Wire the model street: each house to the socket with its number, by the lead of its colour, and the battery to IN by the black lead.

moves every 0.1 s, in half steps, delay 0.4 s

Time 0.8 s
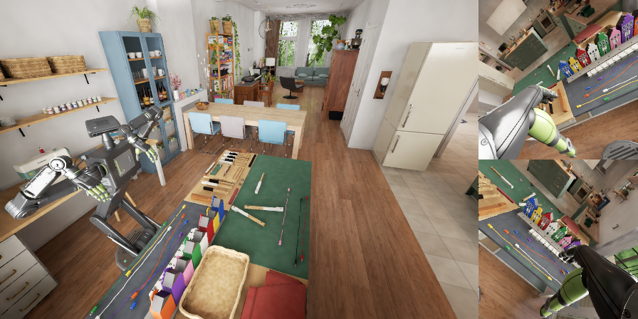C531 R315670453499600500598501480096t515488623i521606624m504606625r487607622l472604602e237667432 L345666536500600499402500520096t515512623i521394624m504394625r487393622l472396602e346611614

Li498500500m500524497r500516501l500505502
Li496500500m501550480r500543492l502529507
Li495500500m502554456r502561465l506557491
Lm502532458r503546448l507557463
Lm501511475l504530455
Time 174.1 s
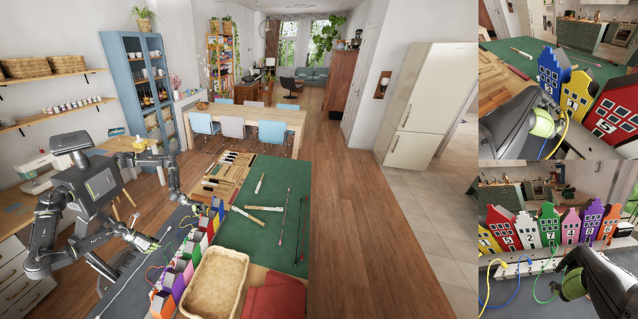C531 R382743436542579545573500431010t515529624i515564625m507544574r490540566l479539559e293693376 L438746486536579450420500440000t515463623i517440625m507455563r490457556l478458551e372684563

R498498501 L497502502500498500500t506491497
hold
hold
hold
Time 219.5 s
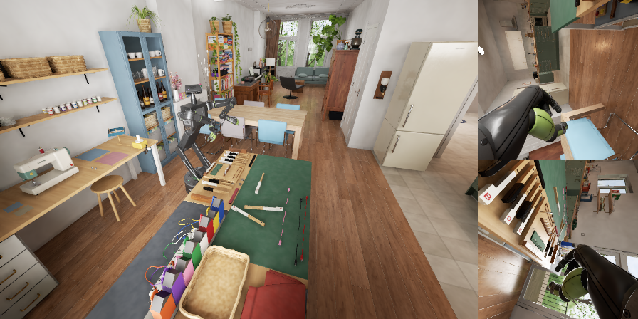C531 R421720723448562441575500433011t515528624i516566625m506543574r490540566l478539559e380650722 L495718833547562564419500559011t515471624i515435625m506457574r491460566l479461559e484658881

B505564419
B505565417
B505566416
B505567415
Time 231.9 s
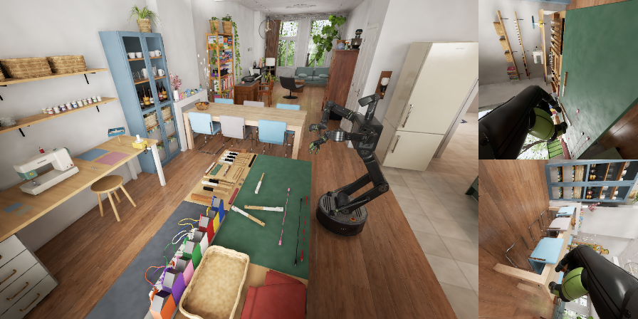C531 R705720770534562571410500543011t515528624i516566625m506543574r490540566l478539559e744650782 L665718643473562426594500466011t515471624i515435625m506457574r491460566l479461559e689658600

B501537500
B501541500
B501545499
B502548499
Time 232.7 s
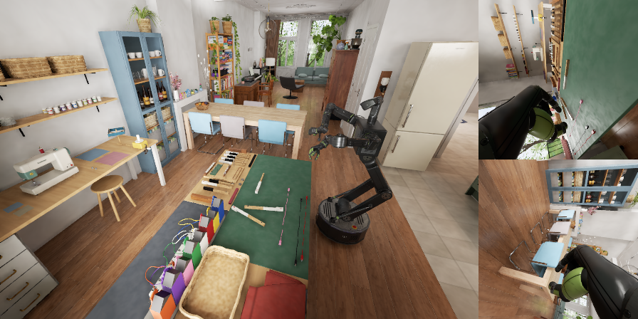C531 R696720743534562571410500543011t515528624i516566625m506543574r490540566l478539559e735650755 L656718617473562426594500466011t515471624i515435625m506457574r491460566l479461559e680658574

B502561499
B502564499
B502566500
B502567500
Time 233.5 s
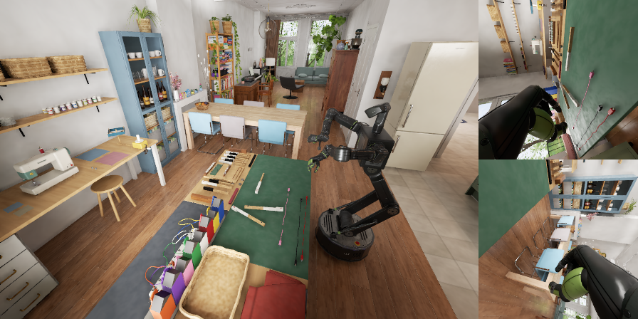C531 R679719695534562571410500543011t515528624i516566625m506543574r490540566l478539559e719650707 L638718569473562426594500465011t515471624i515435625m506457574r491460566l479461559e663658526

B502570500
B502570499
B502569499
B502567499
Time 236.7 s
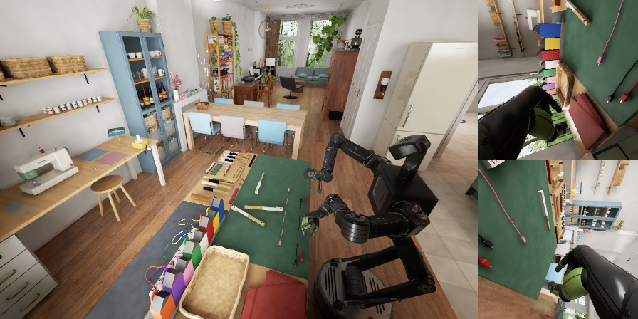C531 R628720552535562571410500544011t515528624i516566625m506543574r490540566l478539559e667651564 L586719426472562426594500465011t515471624i515435625m506457574r491460566l479461559e610658384

R507592505 L504594515e491562540
R504586502 L503586510500498500500
R503572500 L504572505
R503556500 L504556502
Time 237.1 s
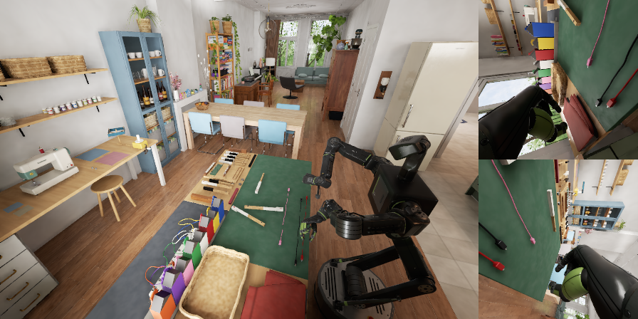C531 R629734553535562571410500544011t515528624i516566625m506543574r490540566l478539559e664659563 L586733428474561426594500467011t515471624i515435625m506457574r491460566l479461559e608664391

R503538500 L503538500
R502524499e494514492 L502522499
Re494504492 L502510499e502514496
R502502499
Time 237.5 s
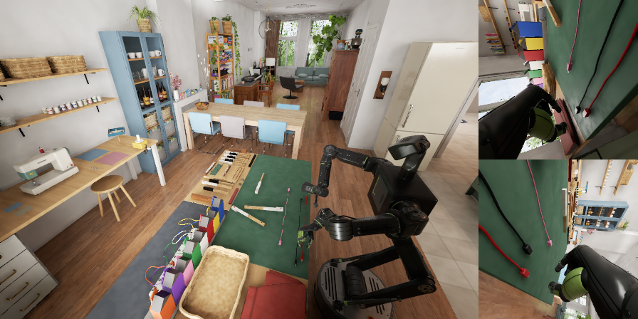C531 R629753554535562571410500544011t515528624i516566625m506543574r490540566l478539559e660672561 L587752431475561425595500468011t515471624i515435625m506457574r491460566l479461559e606677399

hold
hold
hold
hold
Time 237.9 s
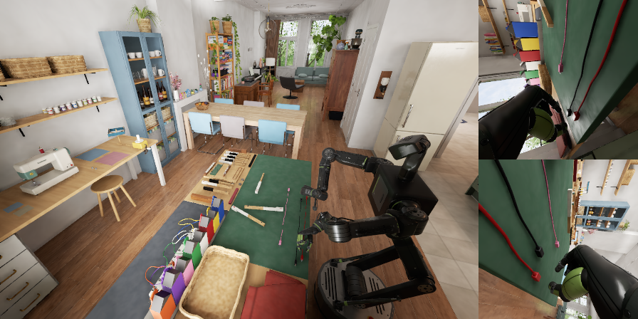C531 R629759554535562570410500544011t515528624i516566625m506543574r490540566l478539559e659676559 L587758431475561425595500468011t515471624i515435625m506457574r491460566l479461559e607682400

hold
hold
L500498497
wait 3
R503504495 L500504497
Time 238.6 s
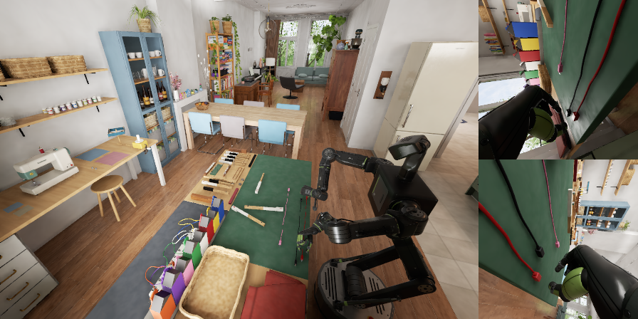C531 R629760554535562570410500544011t515528624i516566625m506543574r490540566l478539559e659676559 L587758431475561425595500468011t515471624i515435625m506457574r491460566l479461559e607682399

R507510489 L499512493
R509518485 L499522488500502500500
R509524485 L499528488500504500500
R507526487 L499526493
R505524493 L499522496
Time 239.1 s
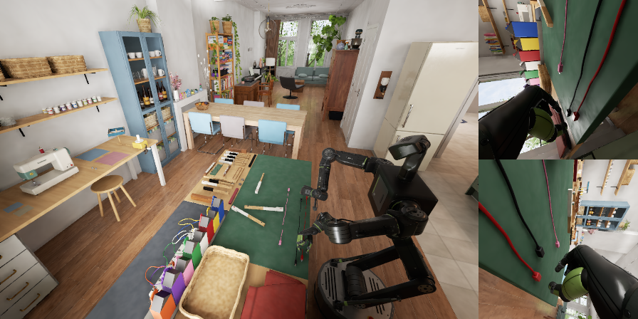C531 R630760553535562570410500544011t515528624i516566625m506543574r490540566l478539559e659676559 L587758431475561425595500468011t515471624i515435625m506457574r491460566l479461559e607683399

R503520498 L502518499
R502518499 L504516499
R502512499 L502510499
R502506499 L500506500
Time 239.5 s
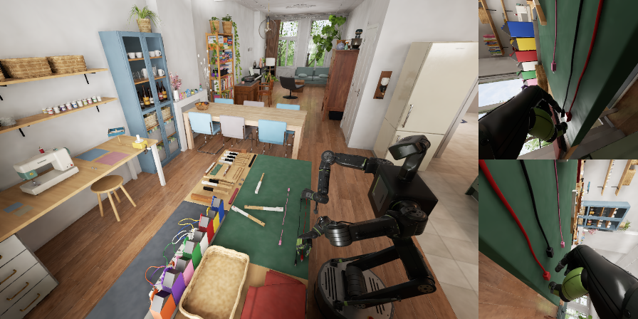C531 R631765551535562570410500544011t515528624i516566625m506543574r490540566l478539559e658681557 L586764429474561425594500467011t515471624i515435625m506457574r491460566l479461559e608686398

R502502499
L502500499502502499500
Ri499499500
hold
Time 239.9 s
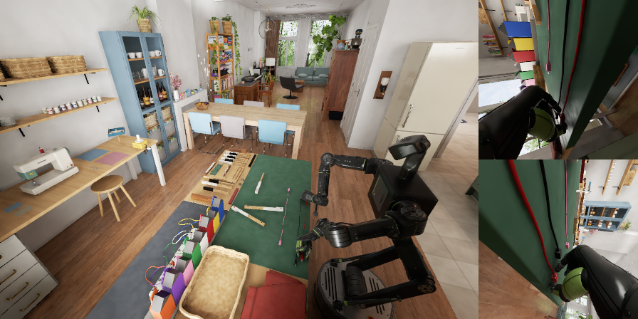C531 R631769550535562570410500544011t515528624i516566625m506543574r490540566l478539559e658684556 L586768428474561425594500466010t515471624i515435625m506457574r491460566l479461559e608688399

Rt502500500
R501500502i500499500 Li500499501
Rt503500500 Lt501500500
Li499498501
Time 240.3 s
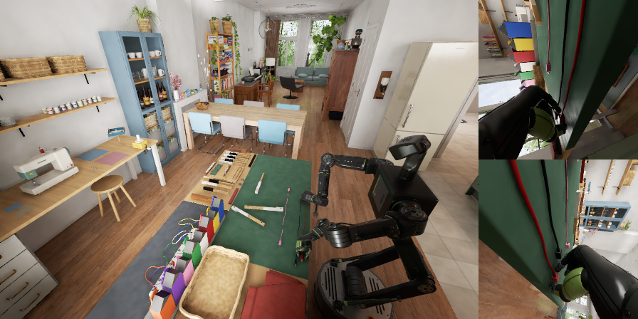C531 R631769550535562570410500544011t514528624i515566625m506543574r490540566l478539559e657684556 L586768428473561426594500466010t514472624i515435625m506457574r491460566l479461559e608688398

Rt502505500i500495500 Lt500495500i500505500
Ri501495500 Li501506500
Ri501494500 Lt500495500i501507500
Rt501505500i501493500 L504502499t500496500
Rt501505500 Lt500496499i501509498
Rt501505500 Lt501486495i503519493m500500497r499500498l500500498
Rt501509498i502487496m500500499r500500499l500500499 Lt503479492i505526489r500500497l501500497
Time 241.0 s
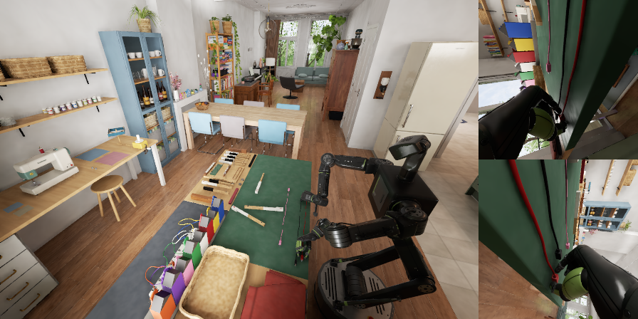C531 R631769550535562571410500544008t514530624i515564626m506543574r490540566l478539559e657684556 L586768429473561426594500466006t515468624i515437626m506457574r491460566l479461559e608688398

Rt502514495i503480493m500500497r500500497l501500497 Lt502481493i504523491m500500497r500500497
Rt502511496i503483494 Lt502480492i504524490m500500497r500500497l501499497
R504502499t501507498i502487496m500500497r500500497l501501497 Lm500500497r500500497
Rt501506498i502489497m500500497r500500497l501501497 L507508499500500497500t503482494i501522491m500500497r500500497l500500498
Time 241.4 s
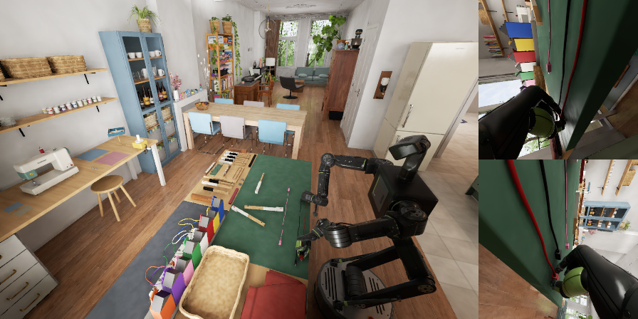C531 R631769550535562571410500544002t514534625i515561627m506543574r490540566l478539559e657684556 L585768429473561426594500466001t515464624i515441626m506457574r490460565l479461559e608688399

Rt501505498i502490497m500500497r500500497 Lt505484494i501521491m500500497r500500497l500500498
Ri502491497m500500497r500500497l500500498 Lt505485495i500519492m500500497l500500498
Rt500504499i501493498m500500497r500501498l500501499 Lt503488496i498517493m500500497r500499498l500499498
Rt501507498i502491497 Lt503489496i497515494m500500497l500499498
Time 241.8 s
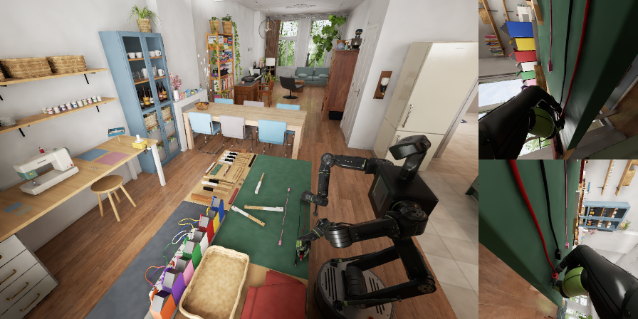C531 R631769550535562571410500544000t515536624i516559626m507543571r490540563l479539556e657684556 L585767428472561426594501466000t513463623i519442626m506456569r490460561l479460555e608688398

Rt501512496i502486495m500501498l500501499 Lm500499498r499499498
R504500499t502517494i503482493m500501498r499501499 L504500499t502488496i503514495m500499498r499499499l500499499
R502492496t503525490i505473488r499501498 L504492502t502485495i503516494e498490504
R501480492t504527488i506470485m500500498l500501499 L505480506t501483495i503519493r500498499
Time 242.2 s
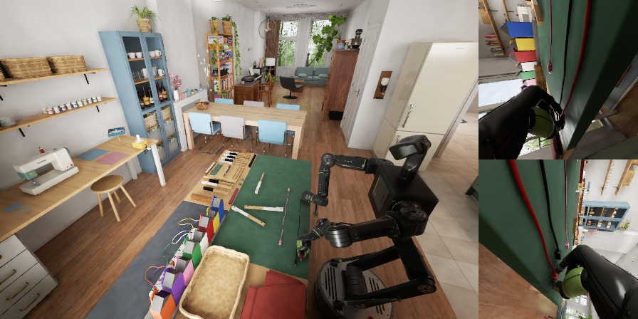C531 R631769550535562571410500544001t515535624i516558626m507544567r490540559l479540553e657684555 L586768429473561426594501466000t513464624i516442626m506456566r490460558l479460553e608688399

R496456485500498500500t503524490i505474488m500500498r500501498e493468498 L508456514500502500500t501485495i502517494
R494436479500494500500t502516494i503482493l500501499 L511436517500506500500t500491497i501511496
R491414476500486500500t501512496i502486495r500501498l500500499 L512416516500512500500t500494498i501508497
R491400476500476500500 L511402514500518500500t501495499i501507498m500500502r500501501l500500501e495432481
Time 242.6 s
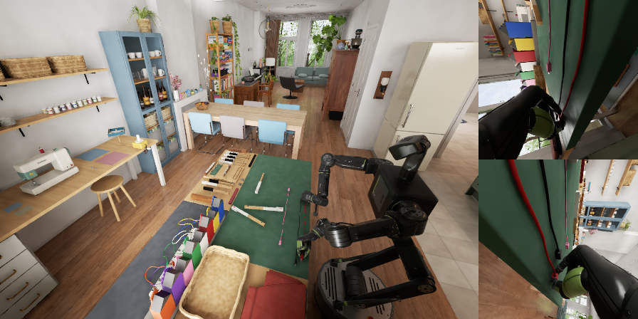C531 R631769550535562571410500544001t515536624i516558626m507545565r490542558l479541553e657684556 L586767429473561426594500466001t513465624i517443626m506455563r490458557l478458551e608688399

R491388479500466500500t502513496e517410515 L511392511500526500500t502494499m500500503r500501502l501501502e499418473
R494384482502458499500e529400520 L509386505500530500500t502491498i502509497m500500502e508410458
R494382482502454499500e544400524 L510384503500534500500t501493498i501507498
R495382484500454500500e562404530 L510386503500534500500t502495499i501506498m500500501r500500501
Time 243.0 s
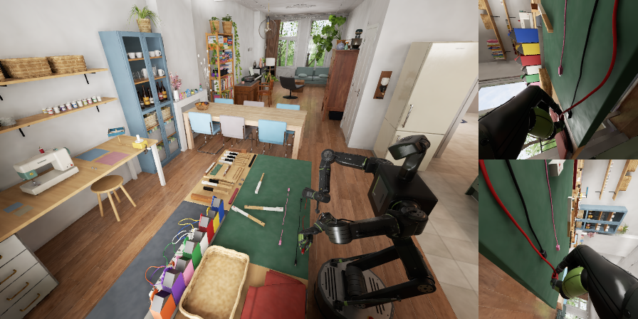C531 R629756546531562572408500539001t515535624i516557626m507545563r490542556l478542551e657675556 L587755432470561427592500462002t511466624i516443626m506455563r490457556l478458551e607680398

R496394485500458500500e568418528 L510398503498532501500i500505498m500501502l500500501
R496410488500464500500e569450532 L508412504498526501500r500501502
R497436492500474500500e557484534 L506438501500518500500l500500501
R498458497500484500500e540498527 L503460500500512500500m500500501
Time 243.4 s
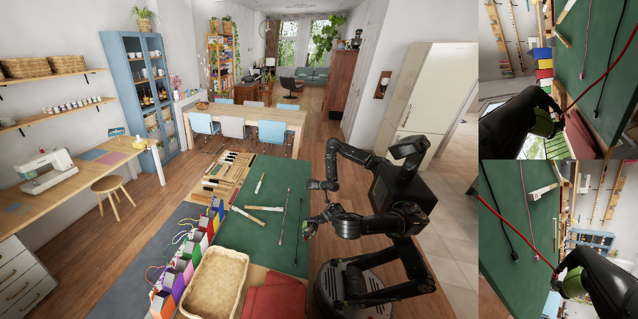C531 R626732542508562578401500510001t515535624i516557626m507545563r490543556l478542551e663654561 L588731434455562436582500442002t511466624i516443626m507455565r490458558l479459553e608661389

R499480498500492500500e519498511 L501480502500506500500t501493498i501507498
Lr500500499
Lm500500499r500499499
hold
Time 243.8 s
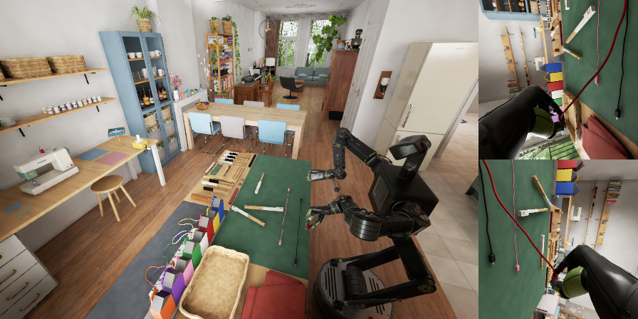C531 R624713540487562577401500483001t515535624i516557626m507545563r490543556l478542551e677642568 L589712435443561446569500427002t512467625i516443626m507456567r490459560l478459554e614649377

Ll500500499
hold
L502498499
hold
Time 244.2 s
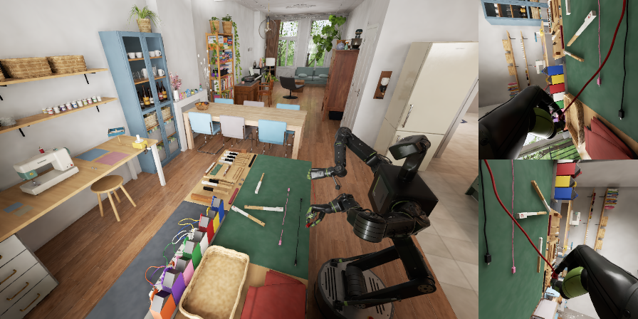C531 R623710539484562577402500480001t515535624i516557626m507545563r490543556l478542551e680642570 L589710436441562447567500426002t512466624i516443626m507456567r490459559l478459554e616647376

hold
B500498500
B500494500
B499489500
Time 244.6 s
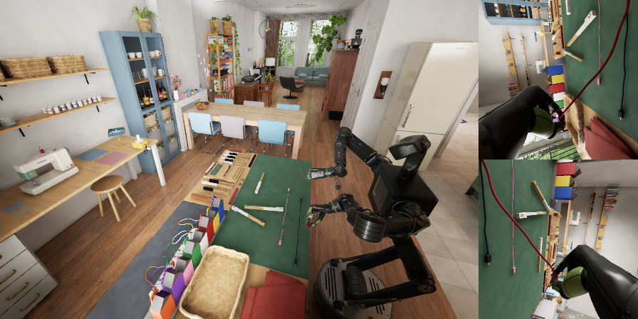C531 R624710539484562577402500480001t515535624i516557626m507545563r490543556l478542551e680642570 L589710436441561447567500426002t512466624i516443626m507456567r490458559l478459553e616647376

B499483500
B499478500
B499474500
R502498503 B499470500
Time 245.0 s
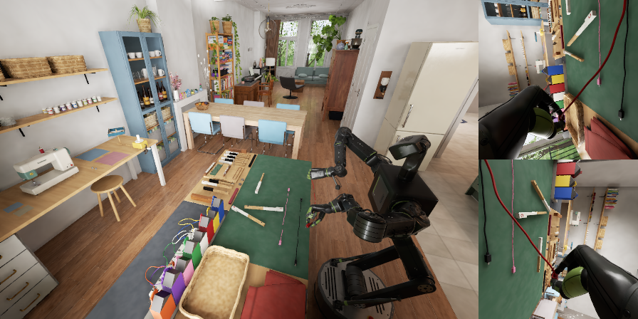C531 R624710540484562577402500480001t515535624i516557626m507545563r490543556l478542551e680642571 L589710436442562447567500426002t512466624i516443626m507456567r490458559l478459553e616647377

B498466501
B498462501
B498458500
B498454500
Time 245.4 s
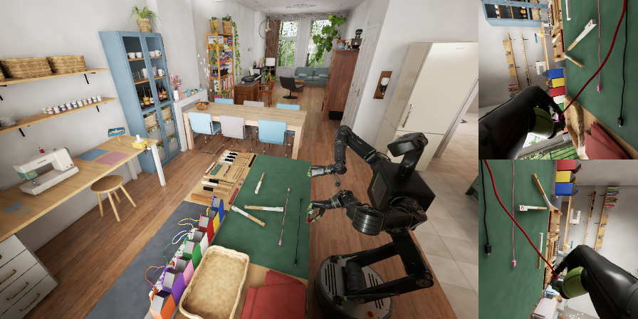C531 R627710548484562577402500480001t515535624i516557626m507545563r490543556l478542551e684642579 L593710445441562447567500426002t512466624i516443626m507456567r490458559l478459553e619647385

B498450500
B498447501
B497444501
B497442501
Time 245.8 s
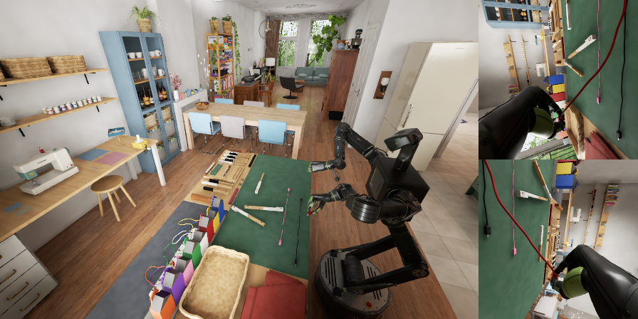C531 R633710563484562577402500480001t515535624i516557626m507545563r490543556l478542551e689642594 L599710459442562447567500426002t512466624i516443626m507456567r490458559l478459553e625647400

B497439500
B497437500
B497435500
B497434500
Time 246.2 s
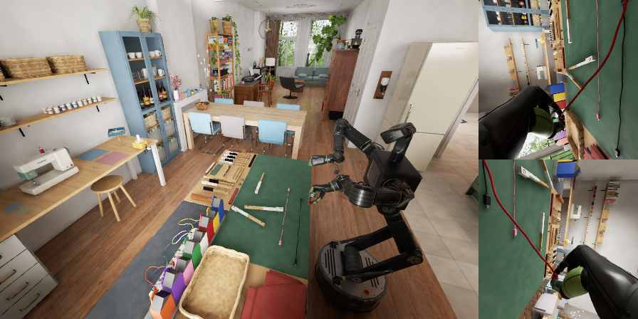C531 R640710585484562577402500479001t515535624i516557626m507545563r490543556l478542551e697642615 L607710481442562447567500426002t512466624i516443626m507456567r490458559l478459553e633647421

B497433501
B497431501
B497431501
B496431500
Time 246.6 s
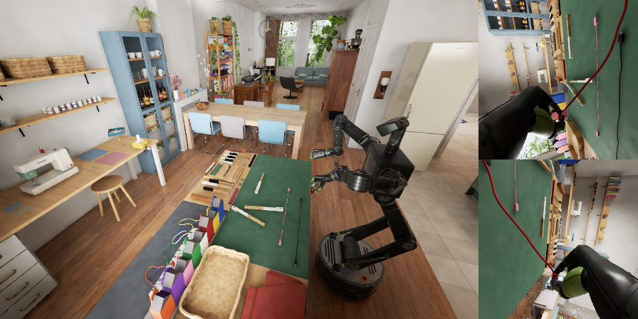C531 R650710610484562577402500479001t515535624i516557626m507545563r490543556l478542551e707642641 L616710506442562447567500426002t512466624i516443626m507456567r490458559l478459553e643647446

B496431500
B497431500
B497432501
B497434501
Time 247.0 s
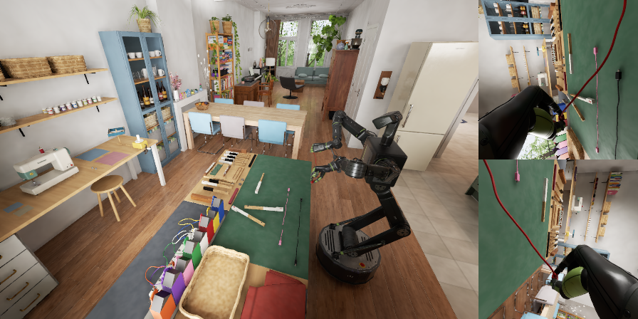C531 R660710638484562577402500479001t515535624i516557626m507545563r490543556l478542551e717642668 L627710534442562447567500426002t512466624i516443626m507456567r490458559l478459553e654647474

B497435501
B497437500
B497439500
B497441500
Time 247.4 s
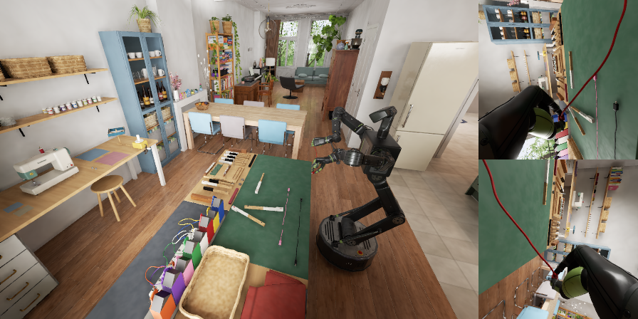C531 R671710666483562577402500479001t515535624i516557626m507545563r490543556l478542551e727642696 L638710562442561447567500426002t512466624i516443626m507456567r490458559l478459553e664647502

B498444501
B498447501
B498450500
B497454500
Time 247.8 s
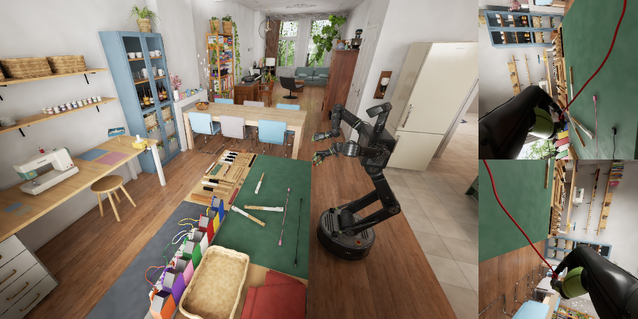C531 R681710692483562577402500479001t515535624i516557626m507545563r490543556l478542551e737642722 L647710587442561447568500426002t512466624i516443626m507456567r490458559l478459553e674647527

B498458500
B498461501
B498465500
B499470500
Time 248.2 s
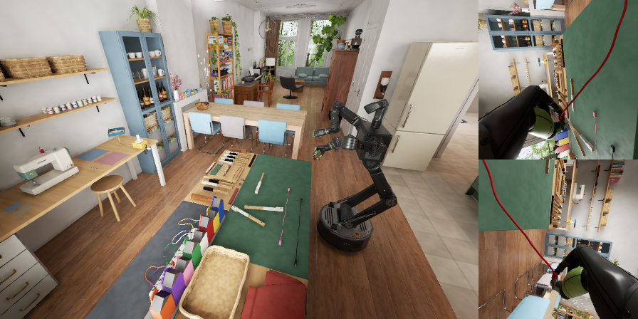C531 R689710713483562577402500479001t515535624i516557626m507545563r490543556l478542551e745642744 L655710609442561446568500426002t512466624i516443626m507456567r490458559l478459553e682647549

B499474500
B499479501
B499483500
B500488500
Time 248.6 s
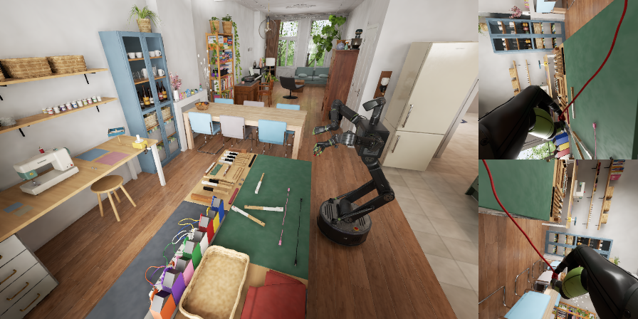C531 R695710729483562577402500479001t515535624i516557626m507545563r490543556l478542551e751642760 L662710625442561446568500426002t512466624i516443626m507456567r490458559l478459553e689647565

B500493500
B500497501
B500496504
B500492510
